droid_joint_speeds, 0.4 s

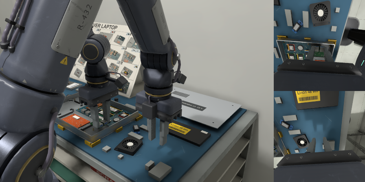R joints -16 30 -16 112 -19 41 16, 421 -202 63, 0 0 -100, 0 -100 0, 25. L joints -26 45 9 105 -32 47 -31, 393 -11 58, 0 0 -100, -100 1 0, 31. Torso joints 530. Base. Camera -31 -531 431, 69 61 -39, 66 -75 -2

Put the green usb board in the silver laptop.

[0.00, 0.00, 0.00, 0.00, 0.00, 0.00, 0.00, 0.77, -0.01, 0.10, -0.05, 0.00, -0.05, -0.07, 0.03, 0.75, 0.000, 0.000, 0.000, 0.000]
